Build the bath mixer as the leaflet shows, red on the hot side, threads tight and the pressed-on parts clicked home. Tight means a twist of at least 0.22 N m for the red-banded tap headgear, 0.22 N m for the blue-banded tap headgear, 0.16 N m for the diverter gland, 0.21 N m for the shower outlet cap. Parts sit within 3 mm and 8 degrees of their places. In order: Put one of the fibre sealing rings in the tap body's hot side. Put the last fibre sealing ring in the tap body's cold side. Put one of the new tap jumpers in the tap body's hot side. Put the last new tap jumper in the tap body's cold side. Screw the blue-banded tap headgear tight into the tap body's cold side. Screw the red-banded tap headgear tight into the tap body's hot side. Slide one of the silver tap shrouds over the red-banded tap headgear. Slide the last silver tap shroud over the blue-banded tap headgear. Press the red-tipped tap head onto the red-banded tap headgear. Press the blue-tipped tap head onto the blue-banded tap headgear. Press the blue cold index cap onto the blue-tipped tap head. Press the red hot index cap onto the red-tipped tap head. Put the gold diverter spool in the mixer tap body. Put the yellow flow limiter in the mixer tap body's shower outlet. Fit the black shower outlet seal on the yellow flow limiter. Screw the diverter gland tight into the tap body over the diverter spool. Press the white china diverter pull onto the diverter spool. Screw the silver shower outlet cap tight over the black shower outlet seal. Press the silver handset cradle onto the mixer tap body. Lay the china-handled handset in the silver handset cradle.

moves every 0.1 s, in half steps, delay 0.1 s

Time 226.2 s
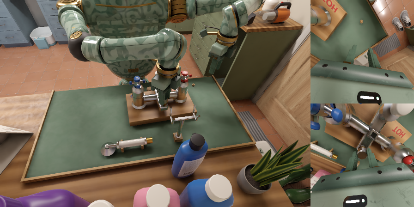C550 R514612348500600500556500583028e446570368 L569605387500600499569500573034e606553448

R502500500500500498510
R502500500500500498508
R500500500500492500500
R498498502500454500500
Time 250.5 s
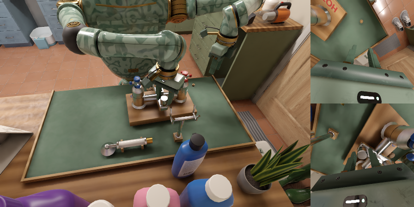C550 R514613348500600501415500553029e444563368 L569605387500600499569500573034e606553448

hold
R500500500498504500500
R500500500498518500500
R500500500500532498500
R500500500500524498500
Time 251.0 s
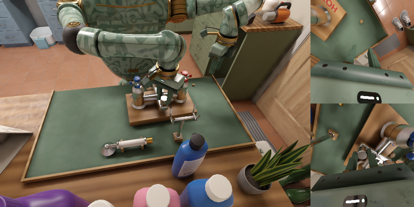C550 R514613348500600500420500560029e444563368 L569605387500600499569500573034e606553448

R500500500500510500500
hold
hold
R500500500500502500510
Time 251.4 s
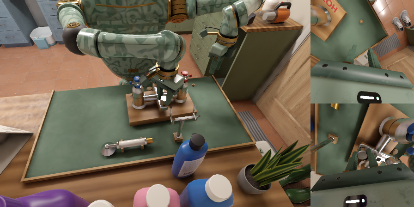C550 R514613348500600500424500565029e444563368 L569605387500600499569500573034e606553448

hold
hold
hold
R500490502 L495496493500498500495
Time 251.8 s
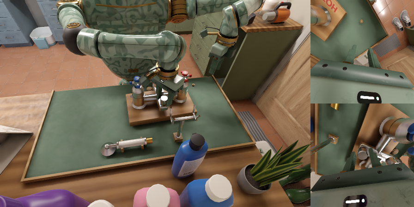C550 R514613348500600500425500566039e444563368 L569605386500600499569500573034e606553448

R500474502 L487494480500492500500
R495466495 L474488460500484500500
R482468483 L459482439500474500500
R463478464 L449478423500468500500e460458419
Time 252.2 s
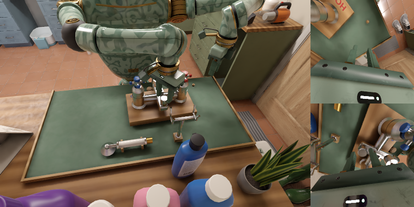C550 R512606345500600500425500566039e443560368 L563602376500600500557500582029e602548438

R444490443 L444474416500466500500
R429496434 L443468414498466500500
R419496437 L444466414498464500500
R412496442 L444468414498464500500
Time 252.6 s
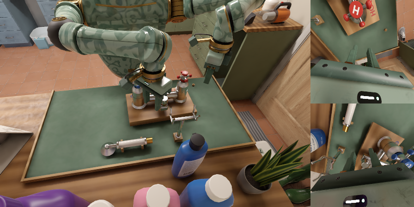C550 R496606331500600500425500566039e433558364 L551595357501600501533499594029e590540420

R407496449 L445468412498464500500
R404496457 L443470412498464500500
R401494462 L443474412496464499500
R400494468 L445478412496466499500
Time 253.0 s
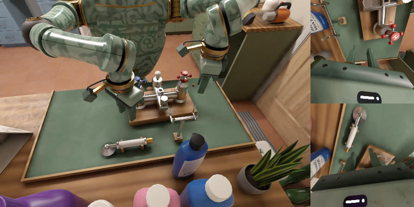C550 R475605322501600500425500566039e416557362 L539589338501600500507500600029e573538403

R396496476 L444484414498466502500
R397498484 L449500421498468502500
R402500495 L460522435496472499500
R419500502e431508512 L474536458496482497500
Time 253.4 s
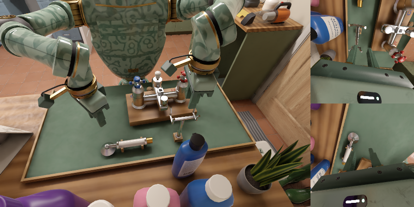C550 R456605318501600500425500566039e398557363 L530590323500600501487499599029e553542391

R441498503 L489540478498492500500
R467500503 L497530491498496500500
R488500502 L500514498
hold
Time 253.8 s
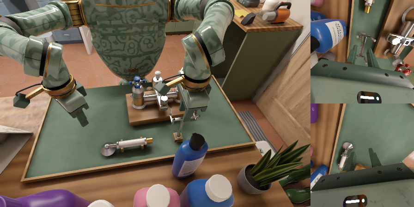C550 R447605318500600500425500566039e391558364 L529597320501600500482500598029e551546389

L502498502
hold
hold
hold
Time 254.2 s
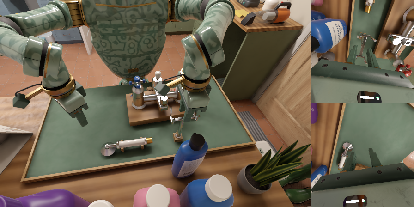C550 R447605318500600500425500566039e391558364 L529597320501600500483500598029e551546389

L498512502
L497526504
L500536502
L500538502
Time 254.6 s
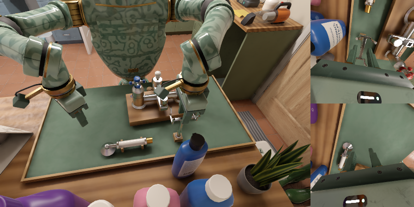C550 R447605318500600500425500566039e391558364 L529602321501600500483500598029e552548388

L500532502
L500522502
L500512502
hold
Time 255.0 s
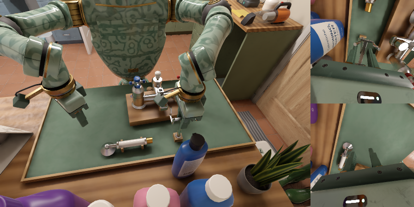C550 R447605318500600500425500566039e391558364 L529607321501600500483500598029e554551388

hold
L500498500500500500471
hold
hold
hold
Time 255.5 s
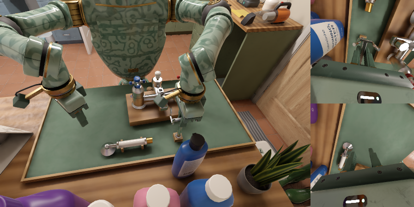C550 R447605318500600500425500566039e391558364 L529607321501600500483500598012e553551388

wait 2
L500484502
L500468502
L499452506
L496444514
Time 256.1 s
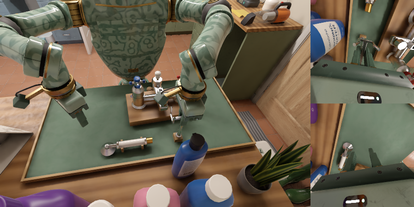C550 R447605318500600500425500566039e391558364 L529601321501600500483500598012e553548389

L487434534
L477428557500498500500
L471426572
L467432580502496500500
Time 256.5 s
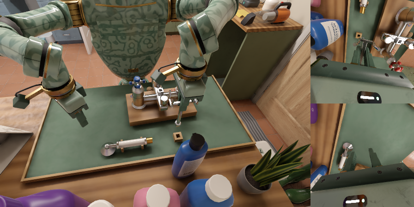C550 R447605318500600500425500566039e391558364 L524587331501600499482501598012e558537395

L464446588
L463462593502498500500
L463486595502498500500
L464504590502496500500
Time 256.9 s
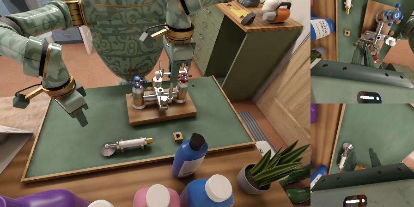C550 R447605318500600500425500566039e391558364 L517579348501600499480501598012e565530402

L471512568
L481512546
L490508523
hold
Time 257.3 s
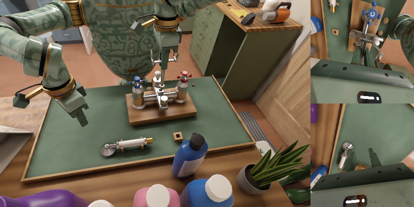C550 R447605318500600500425500566039e391558364 L512581360501600499479501598012e568531404

hold
hold
L500508502
L499518504
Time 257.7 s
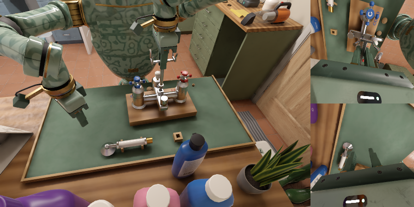C550 R447605318500600500425500566039e391558364 L512582361501600500479501598012e568531404

L502520502
L502514502
L500508502
L500502502500500500500
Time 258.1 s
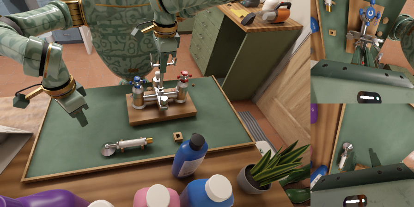C550 R447605318500600500425500566039e391558364 L512586361501600500479500598012e569533403

hold
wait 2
L500504502
L500512502
L500518500
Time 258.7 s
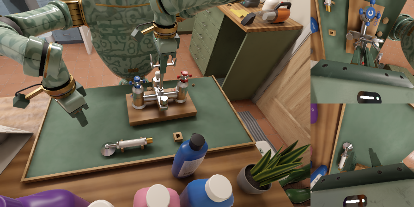C550 R447605318500600500425500566039e391558364 L512587361500600500479500598012e569534403

L500518500
L500522500
L500528500
L502528500
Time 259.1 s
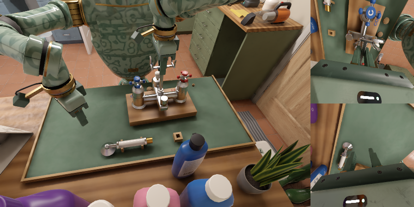C550 R447605319500600500425500566039e391558364 L512589361500600499479501598013e570535402

L502522500
L502512500
L502502500
L502494500
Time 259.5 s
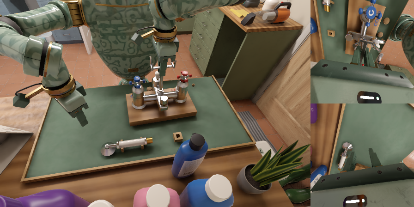C550 R447605319500600500425500566039e391558364 L511589361500600499479501598012e570535402

L502488500
L502486500
hold
hold
L502488500500500500510
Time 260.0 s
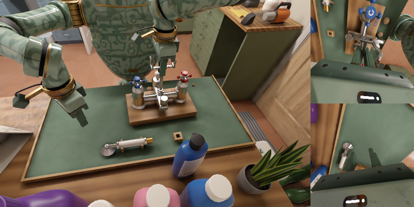C550 R447605318500600500425500566039e391558364 L511589361500600500479500598012e570535402

hold
hold
hold
R504502501500502500500 L498490500
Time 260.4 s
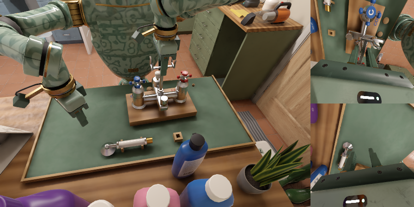C550 R447605318500600500425500566039e391558364 L512588361500600500479500598022e570534403

R514506498500508500500 L500474502
R527512496500514500500 L504454503
R542518492500522500500 L508434499
R552520490500528500500 L528430492
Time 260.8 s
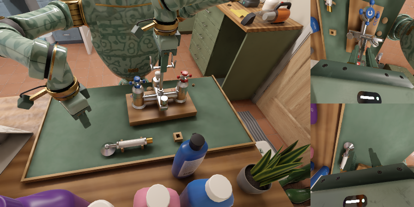C550 R453608317500600501432500573039e396560363 L513578361500600500479500598022e568530405

R558524489498532500500 L557442483
R562524489498534500500 L583466476
R565526488500532498500 L595492472
R565526488500532498500 L599516473
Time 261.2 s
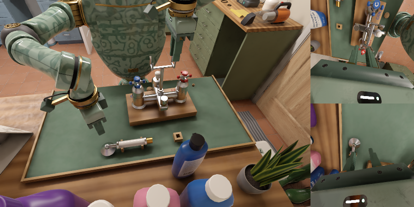C550 R464612315500600500449500586039e409564361 L526570357500600500479500598022e573527411

R563526487500534500500 L597534473
R561524487498532500500 L595540472
R556524489498530500500 L595540472
R546520491498524500500 L595540472
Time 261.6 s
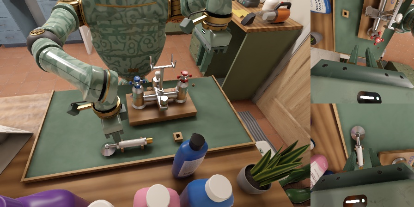C550 R478618313500600501472500596039e425567362 L547578351499600500479500598022e581533414

R533514493498518500500 L595542472
R519508497498510500500 L591540474
L587540475
R500500500 L572536479
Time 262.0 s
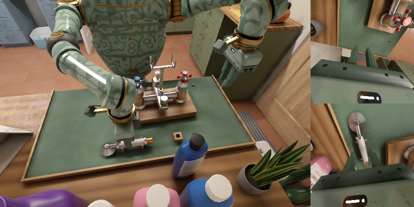C550 R484621312500600500483500599039e432569363 L567587345500600500479499598022e585539414

L551528486
L528516492
L510506498
hold
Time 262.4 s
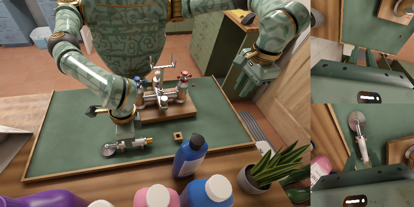C550 R484621311500600500483500599039e432569363 L577592342500600500479500598022e586542413

hold
L498498502498500500500
hold
hold
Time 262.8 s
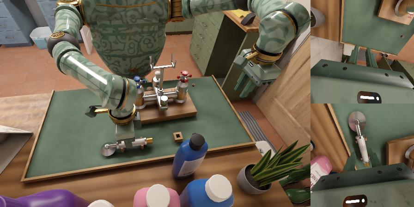C550 R484621311500600500483500599039e432569363 L577592342500600500479500598022e587542413

R498512502
R497526504
R497536504
R500536502
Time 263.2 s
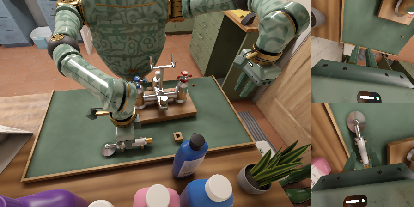C550 R483628312500600500483500599039e431572363 L577592342500600499479501598022e587542413

R500532502
R500522500
R500512500
hold
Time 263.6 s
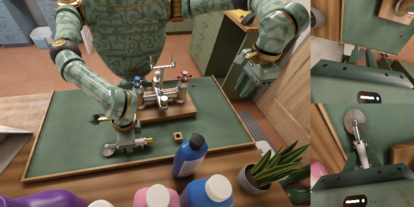C550 R483632312500600500483500599039e431575363 L577592342500600499479501598022e586542413

R500498502
R500498502500500498461
hold
hold
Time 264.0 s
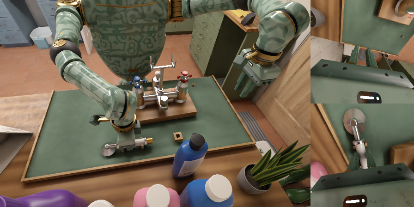C550 R484632312501600500483500599022e431575363 L577592342500600499479501598022e586542413

hold
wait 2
R498486502
R500470502
R503452509
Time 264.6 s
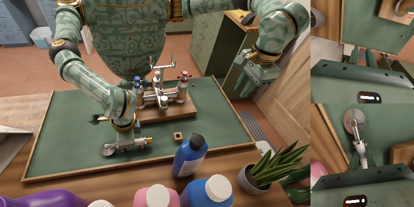C550 R483629312501600500483500599022e430573363 L577593342500600500479500598022e586542413

R509440520
R515428535500500502500
R521420548
R524414552502498500500
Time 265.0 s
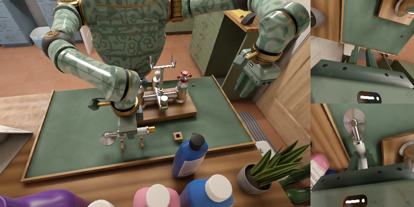C550 R487615318501600500483501599022e428565362 L577592342500600500479500598022e586542413

R526412553
R527412551500498500500
R525410548
R523408548
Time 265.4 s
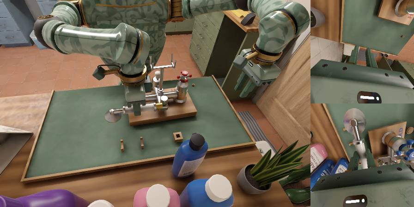C550 R493593330501600500482501598022e429554364 L577592342500600500479500598022e586542413

R525410550502498500500 L500498502
R528416555
R531420561500498502500e529456525
R534430568
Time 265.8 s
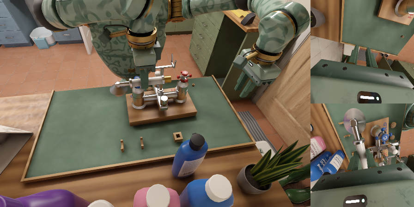C550 R498578340500600500481500598022e434543369 L577592342500600500479500598022e586542413

R537442573500498500500
R539466577
R537490575500498500500
R528506557
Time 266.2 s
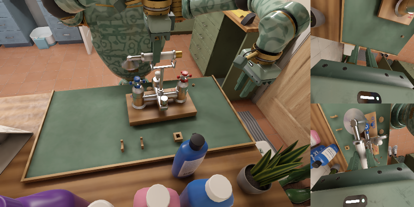C550 R507570357500600499479501598022e439538373 L577592342500600499479501598022e586542413

R517512535502498500500
R507508517
hold
hold
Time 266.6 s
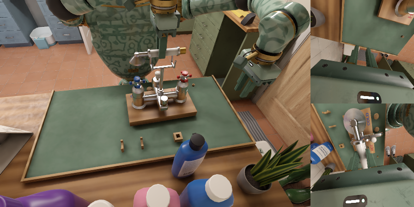C550 R509572361500600500479500598022e441539373 L577592342500600500479501598022e586542413

hold
R500510502
R500522502
R500524500
R500518500
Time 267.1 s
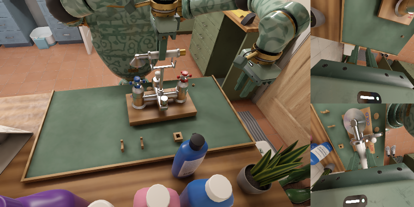C550 R509575361500600501479500598022e440542372 L577592342500600499479501598022e587542413

R498516502
R498516502
R500518502
R500516500
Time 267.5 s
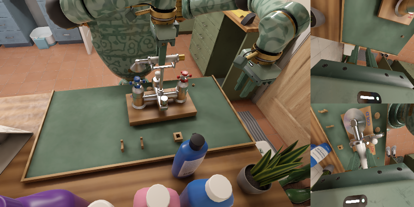C550 R509580361500600500479500598022e440545370 L577592342500600499479501598022e587542413

R500508502
R498502502
hold
hold
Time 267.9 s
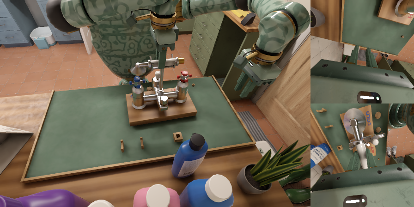C550 R509582360501600500479500598022e439546370 L577592342500600499479501598022e587542413

R500500502500500500510
hold
hold
hold
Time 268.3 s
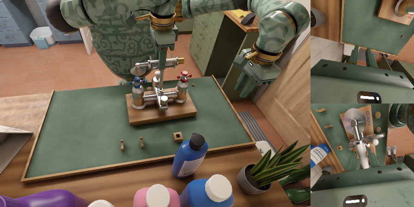C550 R509582361501600500479500598032e439546369 L577592342500600499479501598022e587542413

R500496502
R500484502
R498470502
R493458505
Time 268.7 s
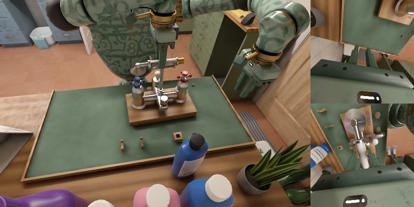C550 R509579361500600501479500598032e440544371 L577592342500600500479501598022e586542413

R483456507500500500528
R457468514
R432482520
R413490525
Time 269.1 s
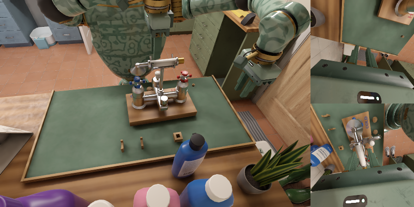C550 R499571364501600500479500598032e431540369 L577592342500600499479500598022e587542413

R404492530500502500500
R402492533
R404492534e414510491
R408494530e424510496
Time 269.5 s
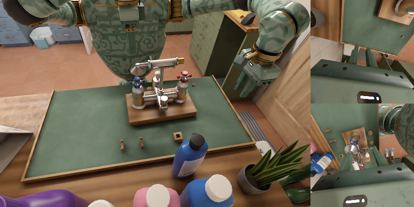C550 R481570369502600500479501598060e412542366 L577592342500600499479501598022e587542413

R415496527
R434498520
R457498514
R480498509
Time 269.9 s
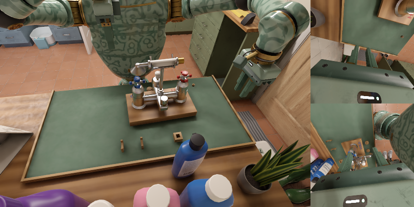C550 R466569373502600500479500598060e399543366 L577592342500600499479501598022e587542413

R493500505500500502500
hold
hold
hold
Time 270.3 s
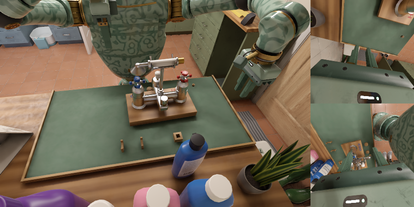C550 R466569374501600500479500598060e399543367 L577592342500600499479501598022e587542413

hold
hold
hold
hold
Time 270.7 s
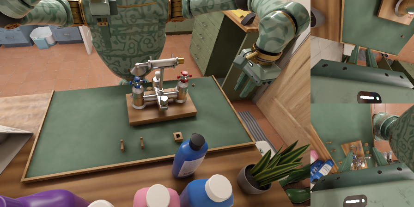C550 R466569374501600500479500598060e399543367 L577592342500600499479501598022e586542413

hold
hold
hold
hold
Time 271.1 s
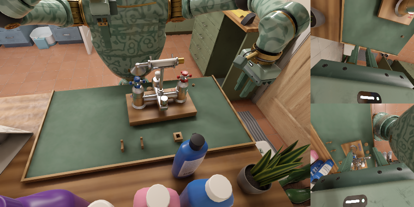C550 R466569374501600500479500598060e399543367 L577592342500600499479501598022e586542413

done
